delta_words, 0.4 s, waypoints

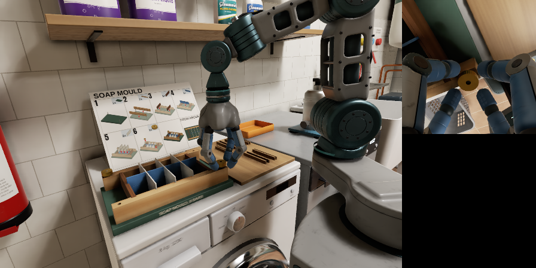R 38 242 522, 0 100 0, 78 -1 -62, 39, tips 0 -29 157, 28 0 157, 0 29 157, -29 0 158. Base. Camera 327, -2 30 95, 100 7 0

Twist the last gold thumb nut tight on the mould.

R down 2 ccw 13 open 1t500500500i500500500m500500500r500500500 B500500500
